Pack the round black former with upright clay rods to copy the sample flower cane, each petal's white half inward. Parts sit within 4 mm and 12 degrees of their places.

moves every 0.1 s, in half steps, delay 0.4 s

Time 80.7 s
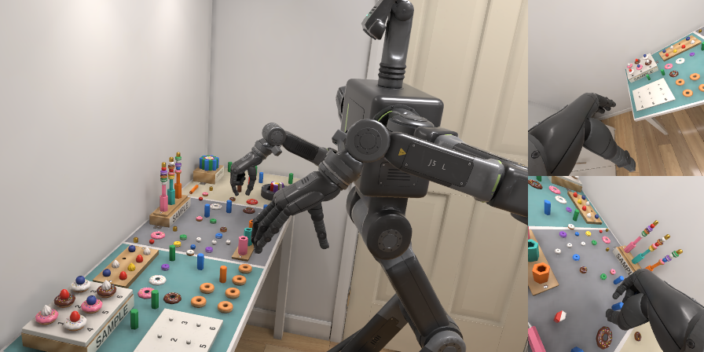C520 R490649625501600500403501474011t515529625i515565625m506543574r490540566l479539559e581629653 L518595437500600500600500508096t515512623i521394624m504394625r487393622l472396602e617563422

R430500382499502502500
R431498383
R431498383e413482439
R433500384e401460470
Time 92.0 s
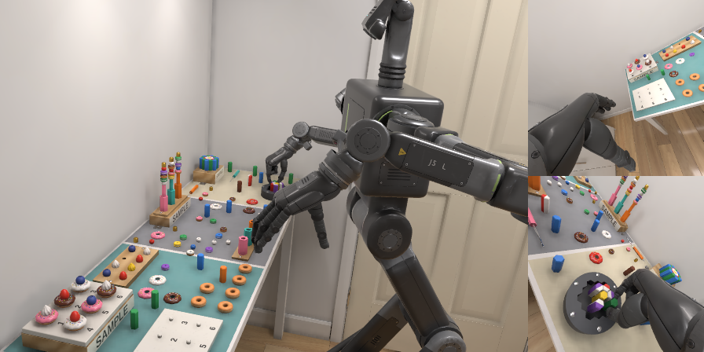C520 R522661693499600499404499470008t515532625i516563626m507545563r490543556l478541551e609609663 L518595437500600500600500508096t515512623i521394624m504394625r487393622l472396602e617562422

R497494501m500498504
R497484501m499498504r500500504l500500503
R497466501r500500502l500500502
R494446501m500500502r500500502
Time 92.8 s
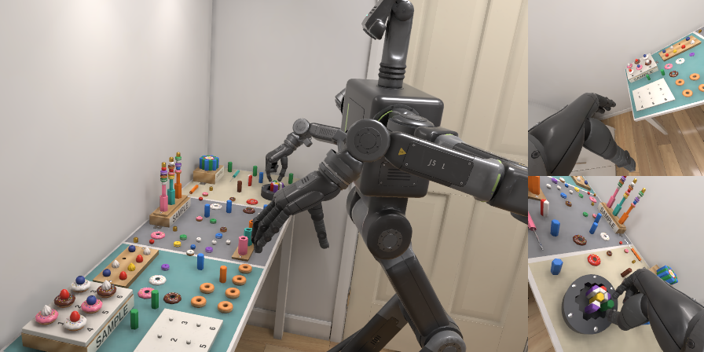C520 R522657693499600499404499470011t515528625i516566626m506542572r490541564l478540558e609607664 L518595437500600500600500508096t515512623i521394624m504394625r487393622l472396602e617562422

R425498580520536491500
R417500590524542491500
R412500594528544493500e416468545
R409500594528544496500
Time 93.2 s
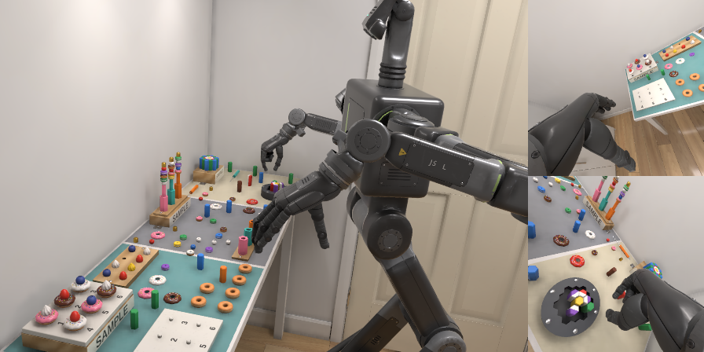C520 R515649701503600504402503482011t515528625i516566626m506543573r490541566l478539559e606604669 L519595437500600500600500508096t515512623i521394624m504394625r487393622l472396602e617562422

R417500590529540499500
R426498579526534500500
R436500569523530500500
R442504563523528500500
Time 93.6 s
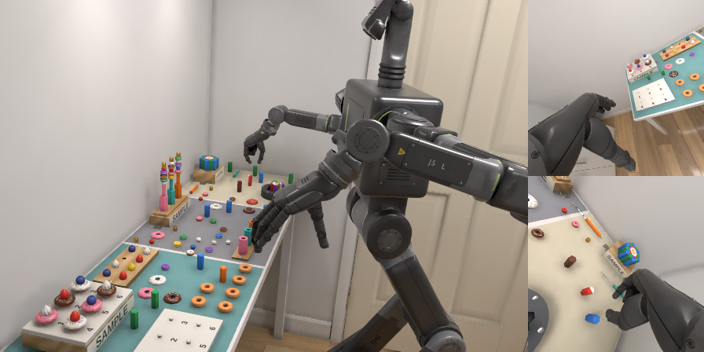C520 R498649720512597519401510513011t515528625i516566626m506544574r490541566l478539559e589598678 L518595437500600500600500508096t515512623i521394624m504394625r487393622l472396602e617563422

R444514560522526502500
R453518546518520502500
R465520530513514501500
R479514515
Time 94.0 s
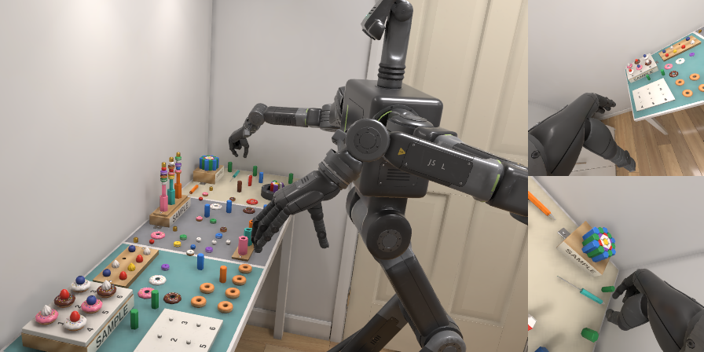C520 R484649737519593531408506538011t515528625i516566626m506544574r490541566l478539559e570592683 L518595437500600500600500508096t515512623i521394624m504394625r487393622l472396602e617563422

hold
R497502498502500501500
R499500497
hold
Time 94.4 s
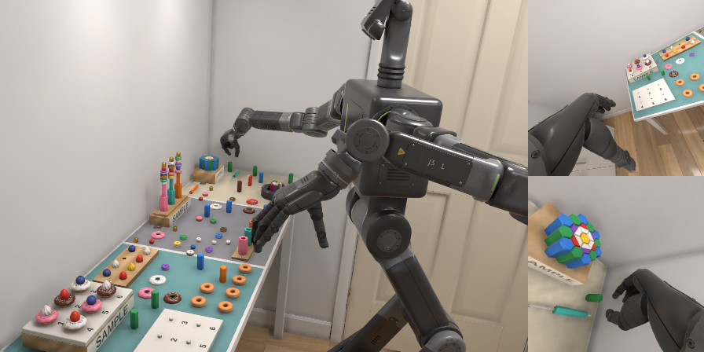C520 R476653746523589538414501551011t515528625i516566626m506544574r490541566l478539559e554596679 L518595437500600500600500508096t515512623i521394624m504394625r487393622l472396602e617563423

hold
Rt500497500i500502500
R492498498
R490506496
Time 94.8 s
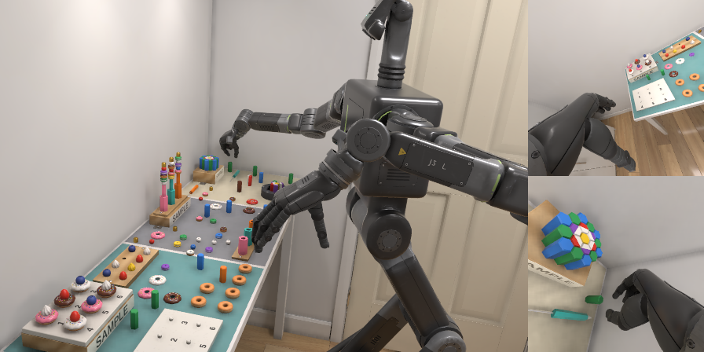C520 R476653747523589539414500551011t515528625i516566626m506544574r490541566l478539559e553597678 L519595437500600500600500508096t515512623i521394624m504394625r487393622l472396602e617563423

R489516495i499501500
R492528498
R494538499
R497538498
R499530497
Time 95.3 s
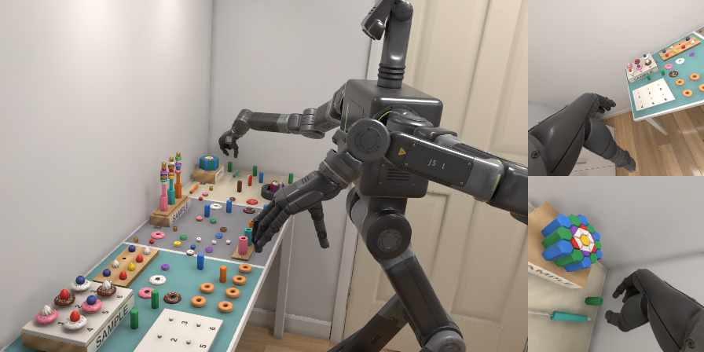C520 R475654746523589539414500551015t515526625i516567626m506544574r490541566l478539559e552598678 L518595437500600500600500508096t515512623i521394624m504394625r487393622l472396602e617563423

R498514499
R498504499
hold
hold
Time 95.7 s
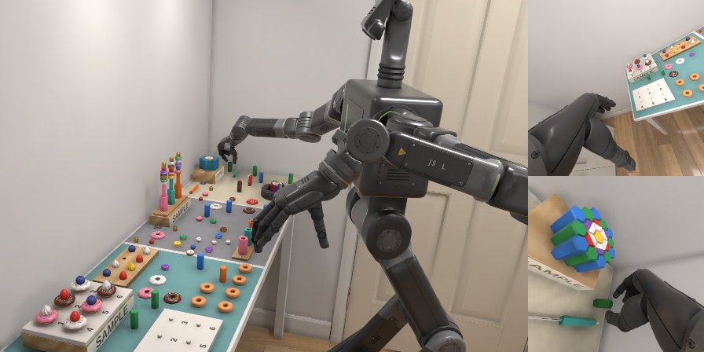C520 R474661746523589539414500551015t515525625i515568626m506544574r490541566l478539559e548601675 L518595437500600500600500508096t515512623i521394624m504394625r487393622l472396602e617563423

Rt500502500i500499500
Rt500506500i500495500
hold
Rt500506500i501494500
Rt500505500i501494500
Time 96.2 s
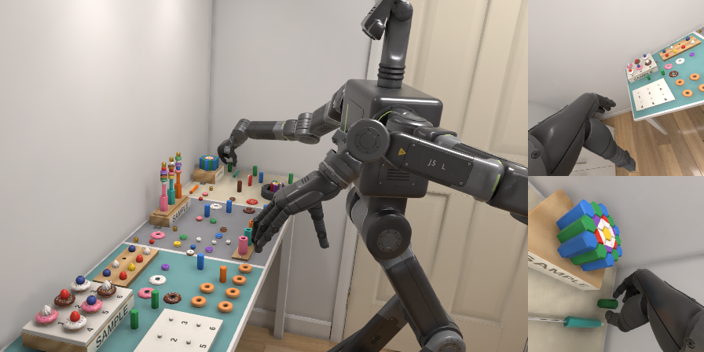C520 R474663746523589539414500551015t515525625i515568626m506544574r490541566l478539559e547601674 L518595437500600500600500508096t515512623i521394624m504394625r487393622l472396602e617563423

Rt500505500i501494500
Rt500502499i500498499
Rt501506498i501494498m500500498r500500499l501500499
Rt501509497i501491497m500500497r500500497l501500497
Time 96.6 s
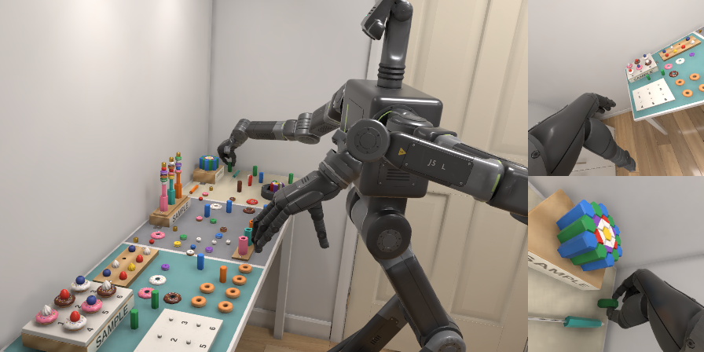C520 R474663746523589539414500551006t515532625i516562626m506544574r490541566l478539559e547601674 L518595437500600500600500508096t515512623i521394624m504394625r487393622l472396602e617563423

R498498499m500500497
R498494499t500510497i501491497m500500497r500500497
R498488499m500500497r500500497l501500498
R498486499m500500497l501501498
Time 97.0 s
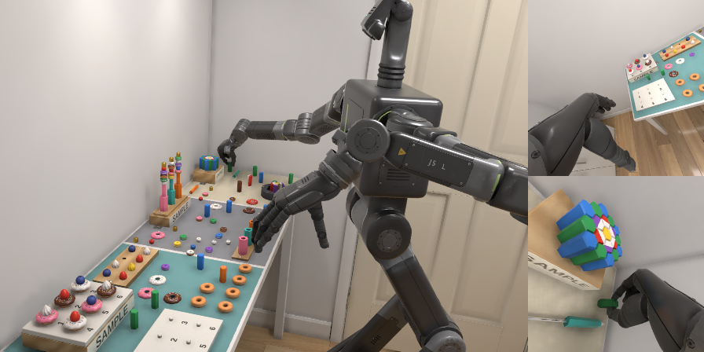C520 R474663746523589539414500551004t515533625i516560626m506544573r490541565l479539559e547601674 L518595437500600500600500508096t515512623i521394624m504394625r487393622l472396602e617563423

R498480499m500500497r500500497l500501498
R498474499m500500497l500500498
R500462500m500500497r500501497l500500498
R502452497
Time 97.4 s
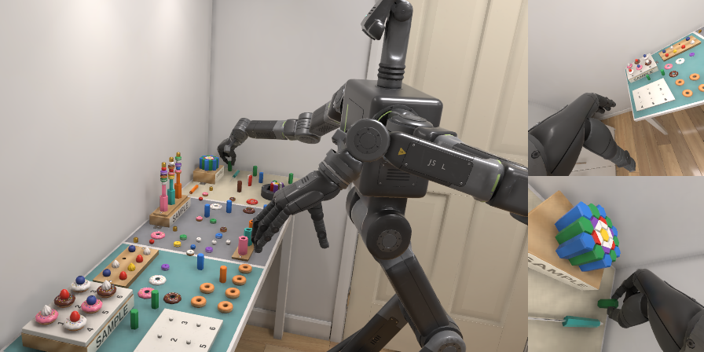C520 R474662746523589539414500551003t515534624i516560625m506544569r490541561l479540556e548601675 L518595437500600500600500508096t515512623i521394624m504394625r487393622l472396602e617563423

R511440486498496499500t501509497m500500497r500501498l500501498
R524434468497490501500
R535444451497484501500e585466529
R539468440496480500500m500501499r499501499l500501499e583496511
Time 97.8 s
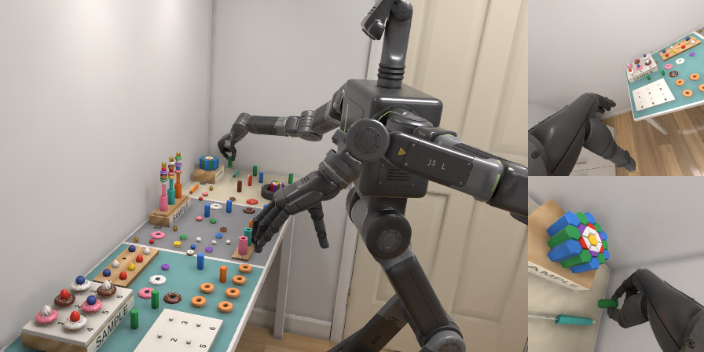C520 R474656746523589539414500551003t515534624i516560625m507544566r490541558l479540553e550599676 L518595437500600500600500508096t515512623i521394624m504394625r487393622l472396602e617563423

R542484439496478500500e578528492
R553492429497476501500e590544480
R569494411497470501500e609542471
R584498399497464501500e622534462
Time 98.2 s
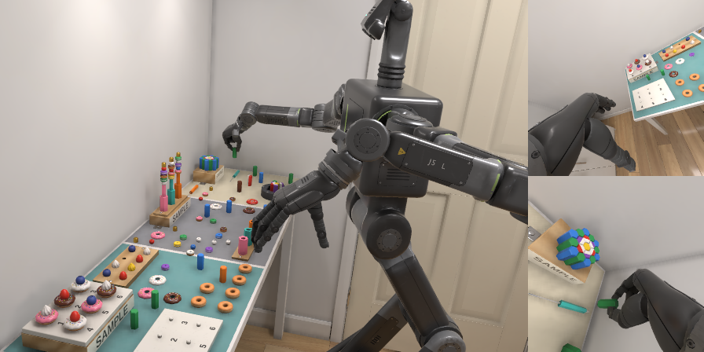C520 R480644739519590540410500543004t515534624i516560625m507544563r490542557l478541551e563593682 L518595437500600500600500508096t515512623i521394624m504394625r487393622l472396602e617563423

R587498394498462499500
R587500394500462500500
R584500394500462500500
R584502394501462498500e607512430
